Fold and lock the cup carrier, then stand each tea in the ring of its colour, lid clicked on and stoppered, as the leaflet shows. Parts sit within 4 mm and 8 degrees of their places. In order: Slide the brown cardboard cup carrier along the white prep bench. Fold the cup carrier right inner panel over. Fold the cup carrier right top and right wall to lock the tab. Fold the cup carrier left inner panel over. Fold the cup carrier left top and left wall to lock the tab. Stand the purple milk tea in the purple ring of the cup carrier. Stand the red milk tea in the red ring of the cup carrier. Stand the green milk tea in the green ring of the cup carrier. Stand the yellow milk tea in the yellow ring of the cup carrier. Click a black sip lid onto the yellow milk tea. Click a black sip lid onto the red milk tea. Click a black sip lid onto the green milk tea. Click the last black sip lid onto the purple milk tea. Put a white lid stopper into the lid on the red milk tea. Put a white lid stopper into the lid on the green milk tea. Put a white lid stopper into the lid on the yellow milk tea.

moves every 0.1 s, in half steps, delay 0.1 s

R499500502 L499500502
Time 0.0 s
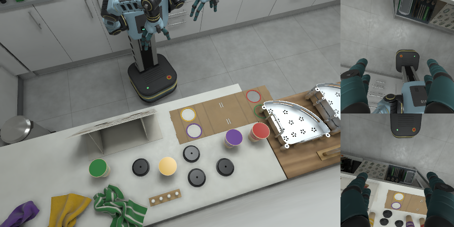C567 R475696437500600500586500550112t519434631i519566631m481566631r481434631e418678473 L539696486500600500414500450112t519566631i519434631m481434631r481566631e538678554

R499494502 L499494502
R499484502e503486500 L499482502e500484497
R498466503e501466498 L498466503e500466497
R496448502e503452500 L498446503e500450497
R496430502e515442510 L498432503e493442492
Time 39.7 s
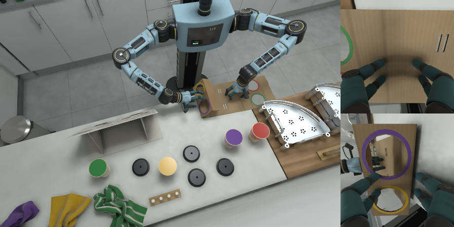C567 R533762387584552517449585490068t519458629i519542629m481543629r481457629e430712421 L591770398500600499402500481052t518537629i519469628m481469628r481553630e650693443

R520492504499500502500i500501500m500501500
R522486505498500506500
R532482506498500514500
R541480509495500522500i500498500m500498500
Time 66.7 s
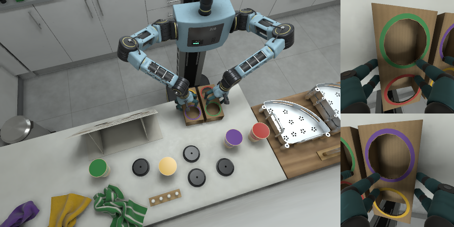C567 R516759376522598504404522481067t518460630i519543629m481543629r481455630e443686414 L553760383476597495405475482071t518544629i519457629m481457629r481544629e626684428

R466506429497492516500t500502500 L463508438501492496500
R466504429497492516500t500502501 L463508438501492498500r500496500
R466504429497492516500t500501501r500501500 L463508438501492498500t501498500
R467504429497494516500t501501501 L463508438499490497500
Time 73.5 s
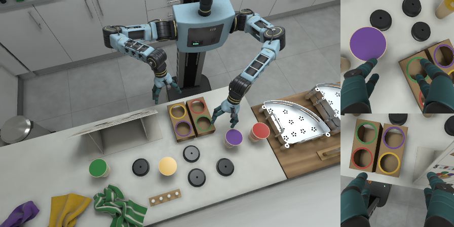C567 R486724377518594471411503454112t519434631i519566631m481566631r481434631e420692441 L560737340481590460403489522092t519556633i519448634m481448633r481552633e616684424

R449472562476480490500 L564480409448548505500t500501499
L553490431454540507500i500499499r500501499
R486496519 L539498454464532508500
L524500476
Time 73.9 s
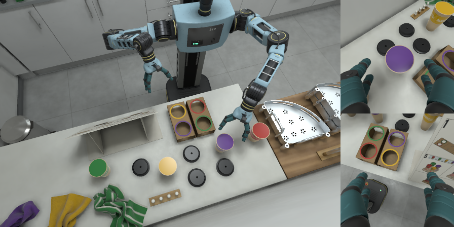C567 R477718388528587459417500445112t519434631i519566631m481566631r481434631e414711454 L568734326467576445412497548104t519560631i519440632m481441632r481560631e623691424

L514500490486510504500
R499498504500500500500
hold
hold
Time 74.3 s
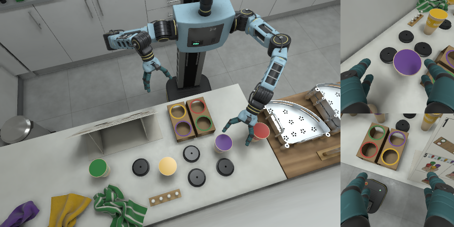C567 R477718389528587459417500444112t519434631i519566631m481566631r481434631e414712454 L571734322460570441417500556104t519560631i519440631m481441632r481560631e626695424

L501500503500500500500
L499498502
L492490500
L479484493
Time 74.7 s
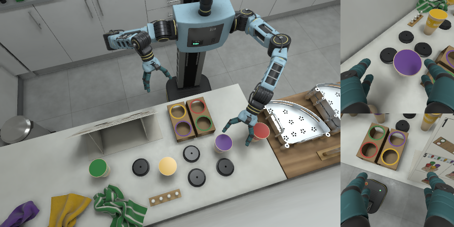C567 R477718389528587459417500444112t519434631i519566631m481566631r481434631e414712454 L571734322460570440417500556104t519560631i519440631m481441632r481560631e626695424

L453488481
L431498472
L427506471
L437510474
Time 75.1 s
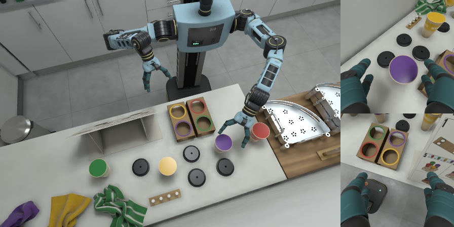C567 R477718389528587459417500444112t519434631i519566631m481566631r481434631e414712454 L564732319460570441417500556104t519560631i519440631m481441631r481560631e620695422

L459506485
L479504493
hold
hold
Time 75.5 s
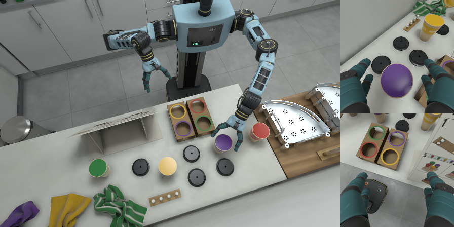C567 R476718389528587459417500444112t519434631i519566631m481566631r481434631e414712454 L557734316460570441417500556104t519560631i519440631m481441631r481560631e611697419

hold
hold
L501512503
L501526503
L501540503
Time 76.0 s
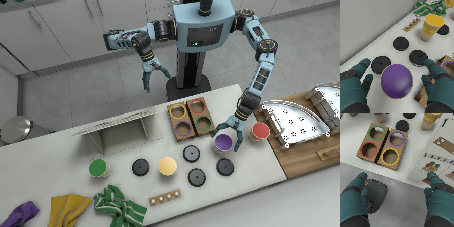C567 R476718389528587459417500444112t519434631i519566631m481566631r481434631e414712454 L557735316460570440417500556104t519560631i519440631m481441631r481560631e611697419

L501546503
L501548504
L501542504t500494500i500506500m500505499r500494500
L503530505t500487500i500512500m500511499r500488500
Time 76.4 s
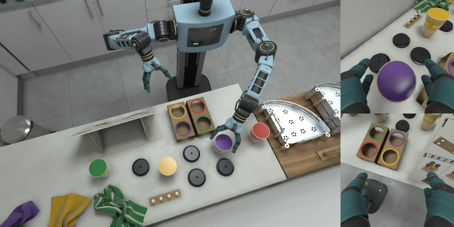C567 R476718389528587459417500444112t519434631i519566631m481566631r481434631e414712454 L557742316460570440417500556104t519560631i519440631m481441631r481560631e611700418

L503518503t500488500i500512500m500511500r500488500
L503508503i500507500r500493500
Lt500497501i500506501m500506501r500494501
Lt500495501i500510501m500511501r500490501
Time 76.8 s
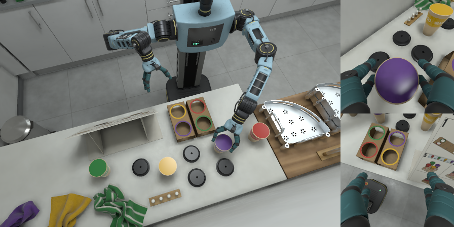C567 R477718389528587459417500444112t519434631i519566631m481566631r481434631e414712454 L557745316460570440417500556080t519547631i519451631m481450631r481549631e612702418

Lt500493501i500513501m500514501r500487501
Lt500494500
hold
hold
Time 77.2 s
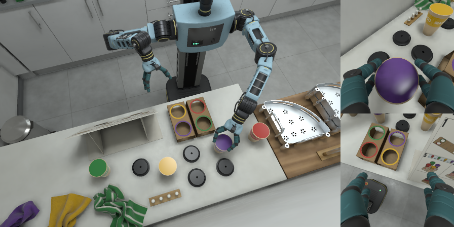C567 R476718389528587459417500444112t519434631i519566631m481566631r481434631e414712454 L557745316460570440417500556062t519541632i519463632m481451631r481547632e612702418

Lt500503499i500492499m500505499r500496499
Lm500506499
Lm500507499r500495499
Lm500509500r500494500
Lt500501500r500493500
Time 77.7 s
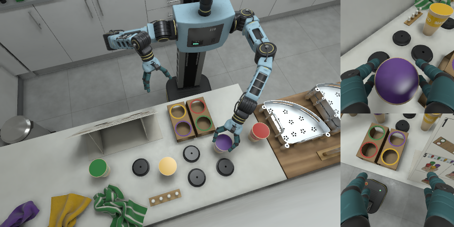C567 R476718389528587459417500444112t519434631i519566631m481566631r481434631e414712454 L557745316460570440417500556070t519543631i519457631m481451630r481548631e611702418

Lm500510500
Lm500511501r500492501
L501496504m500512501r500491501
Lm500512501
Lm500513501r500490500
Lr500489500
Lm500514500r500488500
Lr500487500
Lm500515500r500486500
hold
L503488505m500516500r500485500
L501470504m500517500r500484500
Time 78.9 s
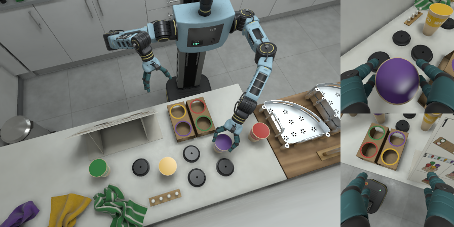C567 R476718389528587459417500444112t519434631i519566631m481566631r481434631e414712454 L557745316460570440417500556072t519544631i519456631m481453631r481548631e612702418

L488448511r500483500
L464428522m500518500
L436422537r500482500
L412426548m500519499r500481500e469442505
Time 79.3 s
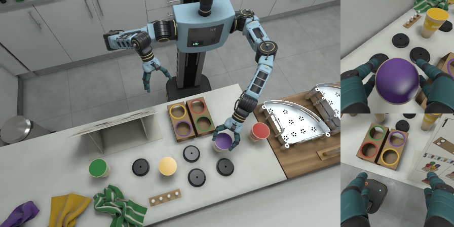C567 R477718389528587459417500444112t519434631i519566631m481566631r481434631e414712454 L555739317460570440417500556072t519544631i519456631m481453631r481548631e611699419

L393438555r500480500
L383450560m500520499
L380458563r500479499
L377466565m500521499r500478499
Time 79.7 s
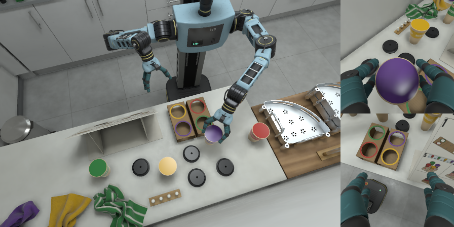C567 R476718389528587459417500444112t519434631i519566631m481566631r481434631e414712454 L540729324460569440417500556072t519544631i519456631m481453631r481548631e607690420

L377472565
L377480565m500522499r500477499
L389490560r500476499
L409502549m500523498
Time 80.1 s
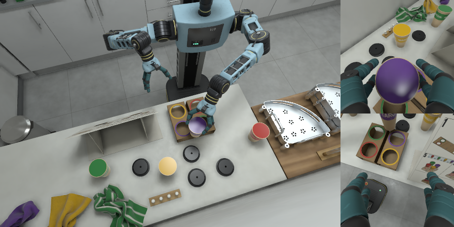C567 R476718389528587459417500444112t519434631i519566631m481566631r481434631e414712454 L521725333460570440417500556072t519544631i519456631m481453631r481548631e597685421

L439508535r500475498
Lm500524498
Lr500474498
Lm500525498r500473498
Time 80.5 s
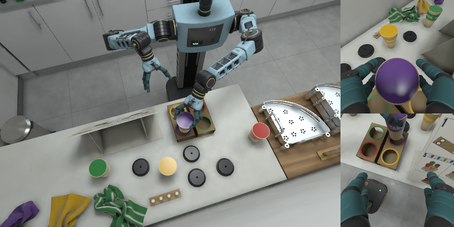C567 R476718389528587459417500444112t519434631i519566631m481566631r481434631e414712454 L509726339460570440417500556072t519544631i519456631m481453631r481547631e590684422

hold
Lm500526498r500472498
Lm500527497
L502506507r500471497
L501522509
L501544509m500528497r500470497
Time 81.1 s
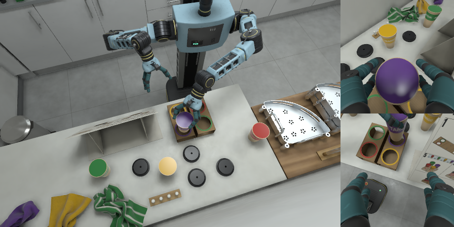C567 R476718389528587459417500444112t519434631i519566631m481566631r481434631e414712454 L508726339460569440417500556072t519544631i519456631m481453631r481547631e589684422

L501564509
L502572507m500529496r500469496
L502568507
L503558505m500530496r500468496
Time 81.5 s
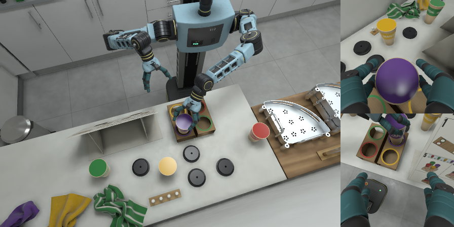C567 R476718389528587459417500444112t519434631i519566631m481566631r481434631e414712454 L508735340460569440417500556072t519544631i519456631m481453631r481547631e590686421

L503544505
L503530505t500512500i500487500m500519501r500480501
Lt500516500i500484500m500513504r500485504
Lm500511504r500488504
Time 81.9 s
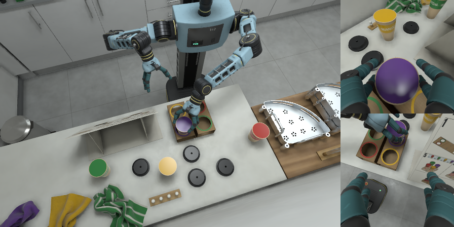C567 R476718389528587459417500444112t519434631i519566631m481566631r481434631e414712454 L508743340460569440417500556076t519546631i519454631m481453631r481547631e589689420

L503502505m500509504r500490504
Lm500507503r500493503
Lm500505502r500495502
Lm500503501r500497501
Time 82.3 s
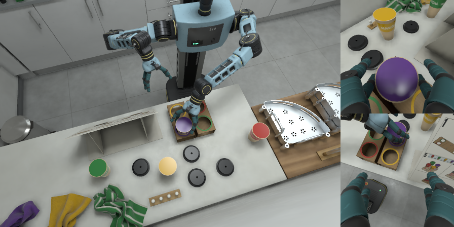C567 R477718389528587459417500444112t519434631i519566631m481566631r481434631e414712454 L509744340460569440417500556103t519560631i519441631m481451634r481548635e589689420

Lm500501500r500499500
Lm500499499r500502499
Lm500498499r500504499
Lm500496499r500506498
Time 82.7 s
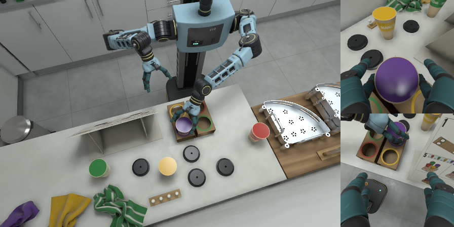C567 R476718389528587459417500444112t519434631i519566631m481566631r481434631e414712454 L508744340460570440417500556103t519560631i519440631m481450634r481549635e589689420

Lm500493498r500508497
Lm500492498r500508497
Lr500506498
hold
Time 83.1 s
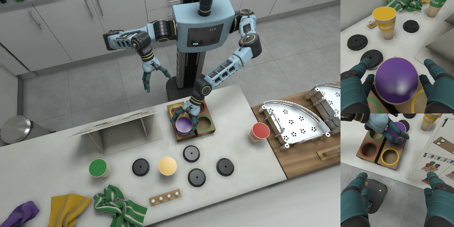C567 R476718389528587459417500444112t519434631i519566631m481566631r481434631e414712454 L508744340460570440417500556103t519560631i519440631m481443632r481557632e589689420

Lm500498499
hold
L501488503
L501472503
L512456502
L530442499503500499500
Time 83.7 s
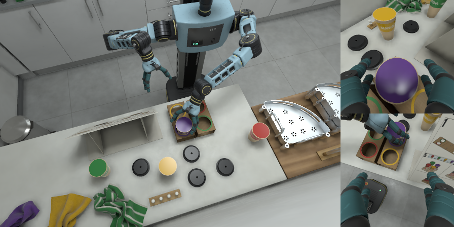C567 R476718389528587459417500444112t519434631i519566631m481566631r481434631e414712454 L508743340460570440417500556103t519560631i519440631m481440631r481559631e589689420

L564442497503498497500
L603448492505498497500e573468508
L636458488506498495500
L657470486508498496500
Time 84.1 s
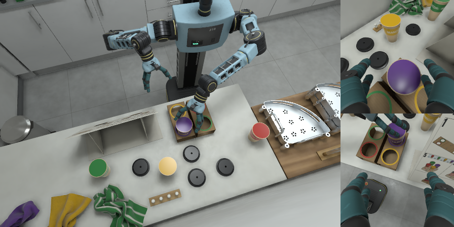C567 R476718389528587459417500444112t519434631i519566631m481566631r481434631e414712454 L515735339461571441417500555103t519560631i519440631m481440631r481559631e595685421

L665478486
L669484488507498498500
L669488488505498497500
L670492486505500497500
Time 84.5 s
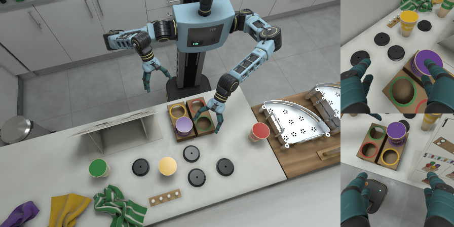C567 R477718389528587459417500444112t519434631i519566631m481566631r481434631e414712454 L539731337463573443416500555103t519560631i519440631m481440631r481559631e613683424

L672496486506500495500
L672498486
L672500486e576526532
L671502488503500497500e568526531
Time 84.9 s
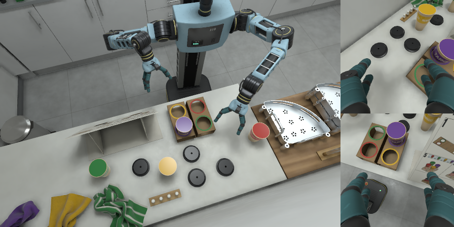C567 R476718389528587459417500444112t519434631i519566631m481566631r481434631e414712454 L565730334464575444416500555103t519560631i519440631m481440631r481559631e629686428

L669504487503502499500e558530528
L665508488503502499500e549532526
L643514490503502499500
L613520493
